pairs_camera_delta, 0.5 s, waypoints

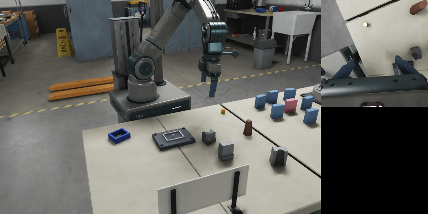R 191 -84 1043, -2 82 58, 13 58 -81, 110. Base. Camera 537, -4 -90 -43

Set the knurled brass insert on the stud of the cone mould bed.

position x=+93 y=+52 z=+104 rotation rx=-9.9 ry=-19.1 rz=-15.2 | base forward=+0 left=+0 turn_left=+0.0
